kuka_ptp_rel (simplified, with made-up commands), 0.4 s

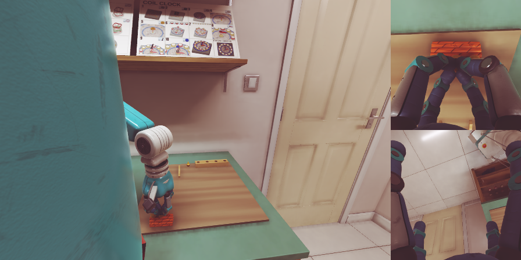R joints 15 146 8 98 -30 102 106, 272 -391 1393, 0 0 -100, 0 100 0, 126, tips 0 -73 123, 72 0 123, 0 72 123, -72 0 123. L joints -3 84 -43 136 50 -65 75, 189 391 858, 0 0 -100, -95 -32 0, 3, tips 0 8 122, 8 0 121, 0 -8 121, -8 0 121. Torso joints 544. Base. Head 60 16. Camera 122 80 1186, 49 83 -27, 86 -51 0

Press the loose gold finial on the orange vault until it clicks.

R: PTP_REL {A1 0.34, A2 -0.21, A3 -0.23, A4 0.10, A5 -0.14, A6 0.10, A7 -0.02}
L: PTP_REL {A1 -0.02, A2 1.11, A3 0.66, A4 1.31, A5 0.38, A6 -0.28, A7 0.60}
L: GRIP(0.0)
L: SET_index({index_x -1.0, index_y 0.0, index_z -1.0})
L: SET_middle({middle_x 0.0, middle_y 0.7, middle_z -1.1})
